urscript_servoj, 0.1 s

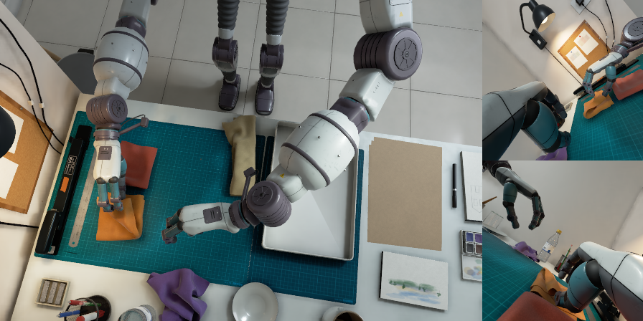R joints 21 15 -1 90 41 -18 -24, 787 -279 45, 65 12 -75, 74 10 66, 29, tips 21 34 153, 30 83 154, 6 83 154. L joints 67 21 -60 64 -70 34 106, 854 -72 122, 31 -43 -85, -23 83 -51, 30, tips 21 -32 153, 30 -83 155, 6 -83 155. Torso joints 527. Base. Camera 924 78 1038, -29 -3 -96, -14 99 1
servoj([0.3719, 0.2667, -0.0233, 1.5649, 0.7104, -0.3157, -0.4257]) # right
rq_move(193) # right
set_thumb([0.021, 0.034, 0.153]) # right
set_index([0.030, 0.083, 0.154]) # right
set_middle([0.006, 0.083, 0.154]) # right
servoj([1.1695, 0.3699, -1.0559, 1.1174, -1.2188, 0.5914, 1.8414]) # left
rq_move(191) # left
set_thumb([0.021, -0.032, 0.153]) # left
set_index([0.030, -0.083, 0.155]) # left
set_middle([0.006, -0.083, 0.155]) # left
set_torso([0.527])
set_base([0.000, 0.000, 0.0000])

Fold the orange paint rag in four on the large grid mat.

servoj([0.3806, 0.2645, -0.0266, 1.5541, 0.7089, -0.3135, -0.4266]) # right
rq_move(199) # right
set_thumb([0.021, 0.036, 0.153]) # right
set_index([0.030, 0.082, 0.154]) # right
set_middle([0.006, 0.082, 0.154]) # right
set_thumb([0.021, -0.033, 0.153]) # left
set_index([0.030, -0.082, 0.155]) # left
set_base([0.000, 0.000, -0.0002])
